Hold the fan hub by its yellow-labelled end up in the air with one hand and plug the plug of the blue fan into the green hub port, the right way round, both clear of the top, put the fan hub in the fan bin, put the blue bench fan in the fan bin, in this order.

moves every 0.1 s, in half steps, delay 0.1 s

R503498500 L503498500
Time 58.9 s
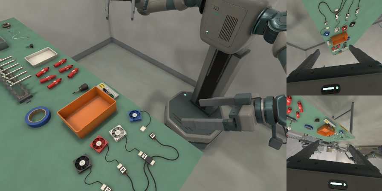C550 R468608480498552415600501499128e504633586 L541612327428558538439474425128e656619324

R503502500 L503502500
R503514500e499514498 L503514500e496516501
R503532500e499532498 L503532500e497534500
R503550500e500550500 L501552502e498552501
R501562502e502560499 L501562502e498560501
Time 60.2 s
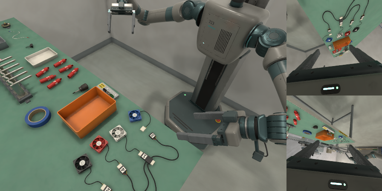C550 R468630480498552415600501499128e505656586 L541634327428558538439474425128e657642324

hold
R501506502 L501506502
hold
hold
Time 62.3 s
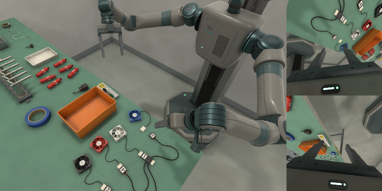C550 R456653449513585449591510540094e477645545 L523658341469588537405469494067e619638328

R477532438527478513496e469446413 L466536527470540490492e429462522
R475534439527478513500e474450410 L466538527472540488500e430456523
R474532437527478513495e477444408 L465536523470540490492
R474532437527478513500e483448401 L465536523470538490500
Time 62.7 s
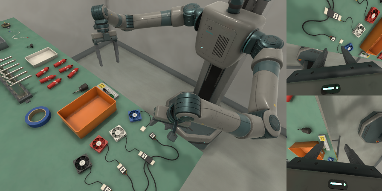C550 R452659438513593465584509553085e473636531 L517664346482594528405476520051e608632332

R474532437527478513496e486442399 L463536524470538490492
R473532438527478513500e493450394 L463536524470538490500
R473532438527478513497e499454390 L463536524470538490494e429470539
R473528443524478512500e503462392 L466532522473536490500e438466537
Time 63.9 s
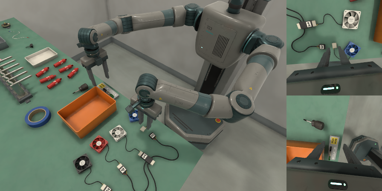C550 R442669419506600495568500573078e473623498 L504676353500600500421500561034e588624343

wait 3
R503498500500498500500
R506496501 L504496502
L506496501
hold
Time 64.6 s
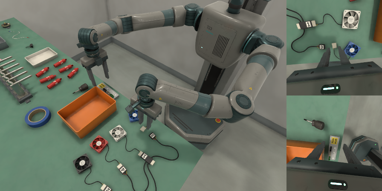C550 R443669419506600495568500574078e473623498 L505676353500600501421500561034e588624343

hold
hold
R503508500500502500497 L501504502
R504522499500502500494 L501512502500498500500
R504538499 L500522500
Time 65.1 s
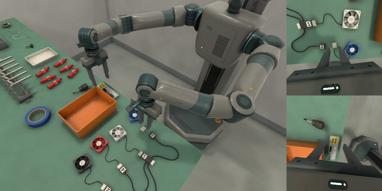C550 R443670419506600495568500573072e473624498 L505677353500600501421500561034e588625343

R503548500 L500526500499496498500
R503550500 L500526500
R503546500501502502500 L500524503498496501500
R503534500 L501518502
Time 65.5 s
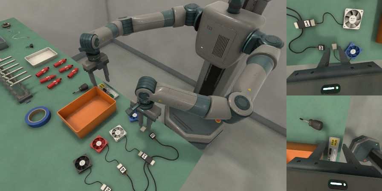C550 R443678419506600495568500573072e473628499 L504680353501600500420500560034e588627344

R502522499 L500512500
R504512499 L502506499
R503504500
R503500500
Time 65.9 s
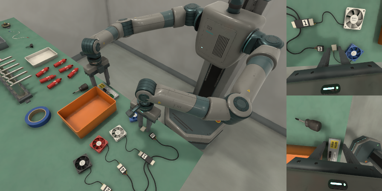C550 R443682418505600495569500573072e474629499 L504683353500600500419500559034e588628344

R503498500500500500460 L503500500500500500466
R503498500500500500460
R503498500500500500460
R503498500500500500490
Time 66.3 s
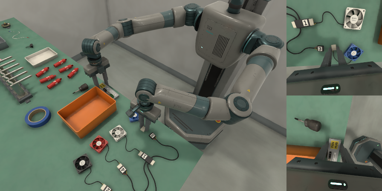C550 R443682419505600495569500572047e474630499 L504683353500600500419500559020e588628344

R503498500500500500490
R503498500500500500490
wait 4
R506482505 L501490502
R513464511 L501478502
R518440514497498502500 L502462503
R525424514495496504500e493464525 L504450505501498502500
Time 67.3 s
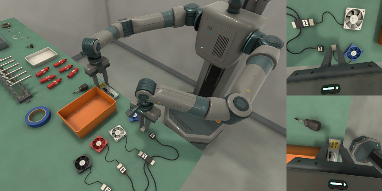C550 R444679419505600495569500572047e473628501 L504681353500600500419500559020e588627344

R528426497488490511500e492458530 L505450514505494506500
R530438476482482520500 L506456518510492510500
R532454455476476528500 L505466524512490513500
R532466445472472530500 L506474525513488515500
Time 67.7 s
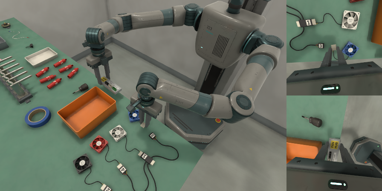C550 R448668418498599489564510576047e472622506 L504674355496600502417496556020e590625342

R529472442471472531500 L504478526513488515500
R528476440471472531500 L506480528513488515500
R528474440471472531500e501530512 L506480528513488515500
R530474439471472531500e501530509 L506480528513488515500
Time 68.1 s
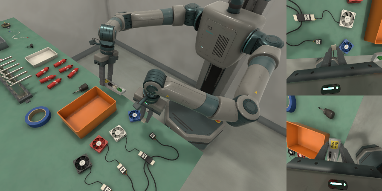C550 R452664409483594472547533582047e471624510 L505670359488599509415485550020e594627339

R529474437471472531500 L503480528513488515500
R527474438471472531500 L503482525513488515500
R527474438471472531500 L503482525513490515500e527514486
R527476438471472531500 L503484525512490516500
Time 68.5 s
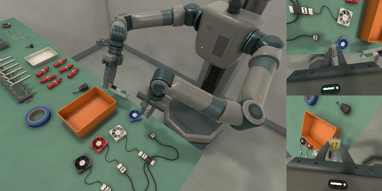C550 R456660399473585454527553581047e472629511 L505667363478597515413474543020e599630337

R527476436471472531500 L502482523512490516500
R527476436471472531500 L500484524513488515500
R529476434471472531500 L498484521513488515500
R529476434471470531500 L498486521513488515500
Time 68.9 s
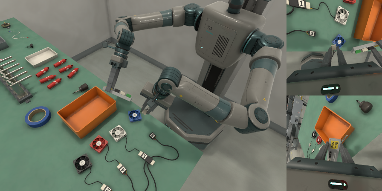C550 R460657388468570437504568573047e472633512 L505665367469593519414464535020e603633334

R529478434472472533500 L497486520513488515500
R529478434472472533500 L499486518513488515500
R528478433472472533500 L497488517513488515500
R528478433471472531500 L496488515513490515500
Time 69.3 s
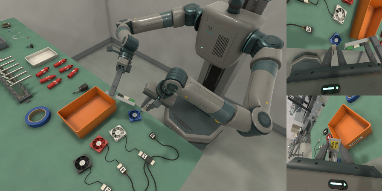C550 R465654377468553422480577561047e473639511 L504663370460589524415455526020e607636333

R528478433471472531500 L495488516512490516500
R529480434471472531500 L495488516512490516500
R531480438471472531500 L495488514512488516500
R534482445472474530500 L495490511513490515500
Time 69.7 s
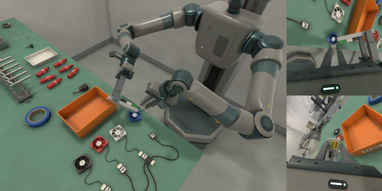C550 R469651366474535410458580543047e475646509 L503661372451583527418446518020e611641332

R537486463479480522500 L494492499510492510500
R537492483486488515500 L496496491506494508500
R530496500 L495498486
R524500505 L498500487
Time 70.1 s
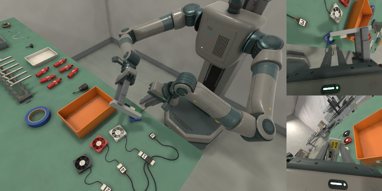C550 R475649360480521404444577529047e477651507 L502661372445578529421440511020e613643332

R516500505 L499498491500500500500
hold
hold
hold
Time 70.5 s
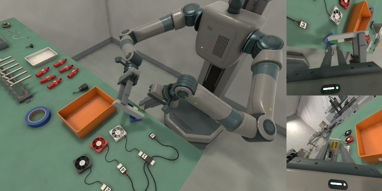C550 R477649361480521404443577528047e477652508 L501661371445578529421440511020e613643332

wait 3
L503498500503502500500
L502498499506504501500
L502498499510508500500
L500498497513510501500
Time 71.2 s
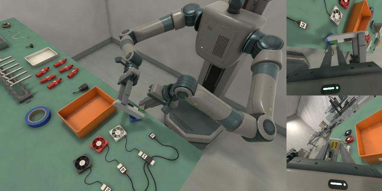C550 R477649361481521404443577528047e477652508 L501661370445578531421440511020e614644332

L500498497514510499500
L502498499512508499500
L502498499509506499500
L503498500506504498500
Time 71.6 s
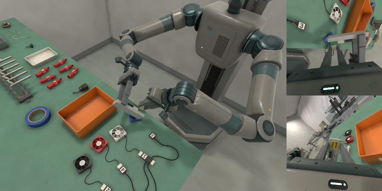C550 R477649360480521404443577528047e477652508 L501661370447575540421439510020e613645332

L503498500
L503498500503502500500
hold
hold
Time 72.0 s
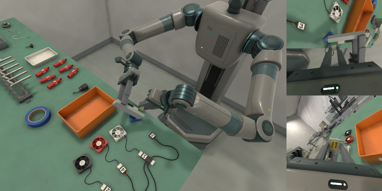C550 R477649361480521404443577528047e477652508 L501661370448574542421439510020e613645332

hold
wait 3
L500496500502500499500
hold
L500498497
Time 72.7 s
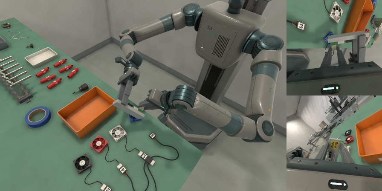C550 R477649361480521404443577528047e477652508 L501661369448574542421439510020e613645332

R502496503 L500498497
R502496503499498498500 L499498496
R504496505500498497500 L499498496503496498500
L499498498505492496500
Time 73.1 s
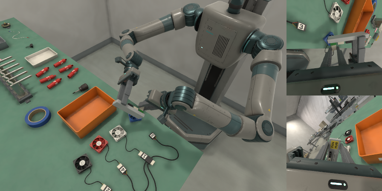C550 R477649361481521404444578528047e477652508 L501661369448574543421439510020e613645333

R505498504502498499500 L499498498505492496500
L500498497
L502500496495506504500
L505502496489514505500
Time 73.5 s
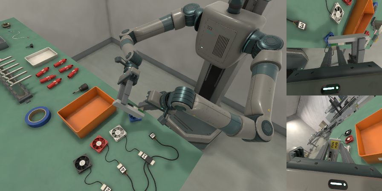C550 R477649361481521404444578528047e477652508 L501661368448574543420440506020e613645333

L505502496487516507500
hold
L502498499498500501500
L500496500503492498500
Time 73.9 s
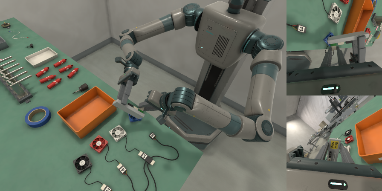C550 R477649361481521404444578528047e477652508 L501661368449575543422439514020e613645333

L500496500505490496500
hold
hold
L500498500
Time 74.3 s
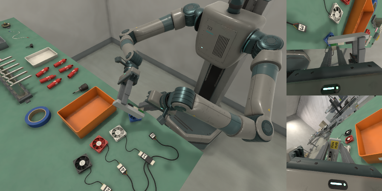C550 R477649361481521404444578528047e477652508 L501661368449575543421440510020e613645333

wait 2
R502498503 L501498502
R503498500500500500500 L501498502498500501510
L502498503498500501509
hold
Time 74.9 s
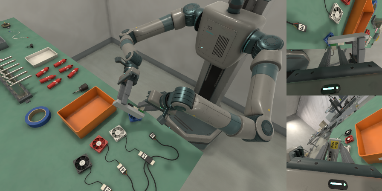C550 R477649361481521404444578528047e477652508 L501661368449575543421440510029e613645333

hold
R501496502 L503496500500500500508
L508486494498500501500
L514476485495502504515
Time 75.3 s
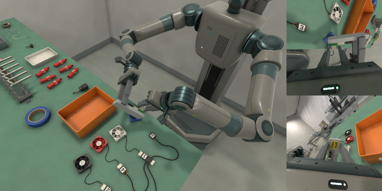C550 R477649361481521404444578528047e477652508 L501660368449575542421440510049e613645332

L510472480483510507500
L504478478474518512509
L495484479466524515500
L490490483463524517510
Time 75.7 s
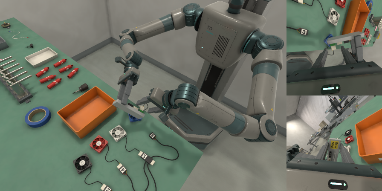C550 R477649361481521404444578528047e477652508 L502657365448576538426437523058e614642331

L487492482461524518500
L487494485459528518500e496482498
L492494489449550525500e498482497
L495496494439576532500e502486496
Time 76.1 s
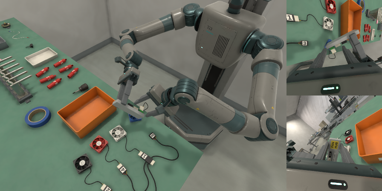C550 R477649361481521404444578528047e477652508 L500656362445578529439439550068e613639331

L499498498430596536500
L500498500427604538500
L501498502424606538500
L501498502428600537500
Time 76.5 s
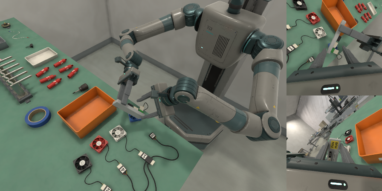C550 R477649361481521404444578528047e477652508 L499656361444578528491461591068e614637330

L498504504447572526500
L493510507
L489518508489514505500
L485520511
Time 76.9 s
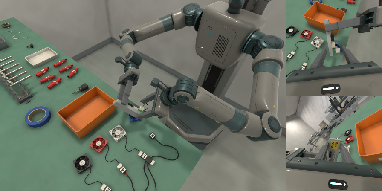C550 R477649361481521404444578528047e477652508 L498658362444578527524483596068e613638330

L489518508
L492512506500500500460
L496508501500500500460
L498502497500500500460
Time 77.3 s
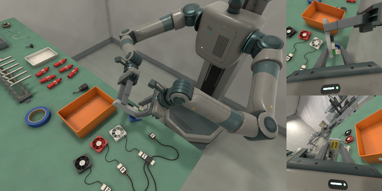C550 R476649361481521404444578528047e477652508 L496660362444578528524483596045e612639331

L499502498500500500460
L500500500500500500460
L501500502500500500460
hold
hold
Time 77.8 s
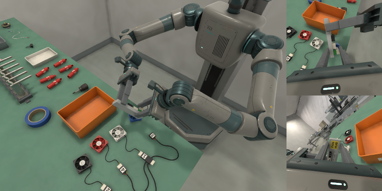C550 R476649361481521404443577528047e477652508 L496660362444578528524483596041e612639331

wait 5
L501500502499500498515
hold
hold
hold
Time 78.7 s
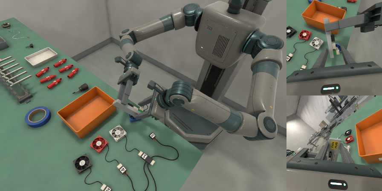C550 R477649361481521404444578528047e477652508 L496661362445579528524483596056e612639331

L507490500
L516478495
R500498507503504500500 L525464490500498503508
R496500522508514501500 L530458483496490505500
R492500540516524501500 L525464484493484507515
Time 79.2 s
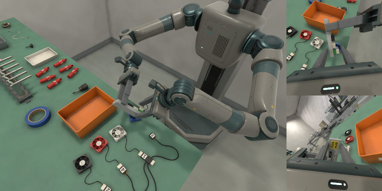C550 R476650362479523405444577531047e477652508 L499657361443578526523484596064e614637330

R488502558523532501500 L515480489491476509500
R485502568527538500500 L502500496490472510503
R481504573530542500500 L495516506490470510500
R482504575530542500500 L492526513490470510500
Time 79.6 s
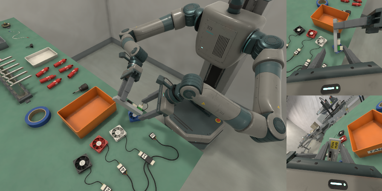C550 R474650370464533413450572548047e476649507 L500655359437577515511489599076e618638329

R484504576530542500500 L492534520489470513500
R485502578530542500500 L491540529489470513500e489532513
R485502578530544500500 L490546537489470513500
R485500575530542500500 L491550541491472511500
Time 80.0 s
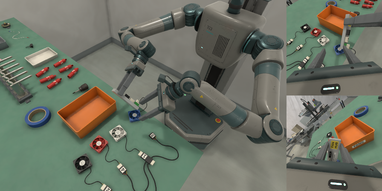C550 R471651382445546430464562569047e476644503 L499661362431573500494495600076e617643330

R489500570528538502500e498458457 L491550541491474509500
R492500557523532501500e495450466 L494542536491478509500
R496498545517524500500e495450476 L495532531493484507500
R496498532513516501500e497458482 L498520521496488505500
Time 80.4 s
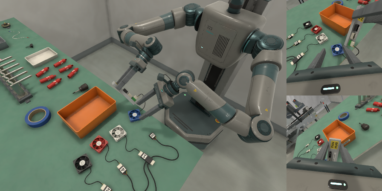C550 R469652393432554450479551584047e475637497 L497669368429569486480499598076e612650334

R500498520509510499500e497468490 L499512513
R500498510504506499500e496472495 L500506507498496501500
R501498504e496472501
Re497480502
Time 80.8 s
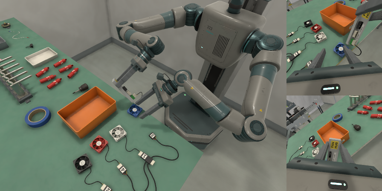C550 R469652396430557457485547587047e474631496 L496671370428567482476501597076e611652336

hold
hold
hold
R495506506492498496500 L499498506500492500500
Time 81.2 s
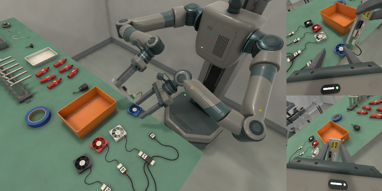C550 R468652396430557457485547587047e474630496 L496672370428567482476501597076e611652336

R487516509483496490500 L497498510500482500500
R477528516471492484500 L493498515500470500500
R470534520463490480500 L491500519500460500500
R466538522460488479500 L491500519500454500500
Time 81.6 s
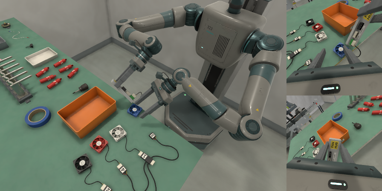C550 R465656397435556448486558580047e473635507 L495672372431567473463500593076e604653340

R468536521460488479500 L492500520500450500500
R472534520462490481500 L494498522498450501500
R476528518465490483500 L498498524498448501500
R479526515469492485500 L499498526498448501500e418502571
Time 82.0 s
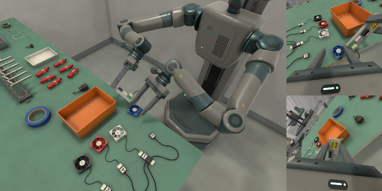C550 R460662400445550433490575565047e474644525 L494672375441567455439500579076e590655350

R482522513475492486500 L502500526500450500500e423496571
R485518511479494488500 L502500526500454500500e431476558
R490514507483494490500 L502500523500460500500e439436535
R494510505485496493500 L503498518498468501500e452418515
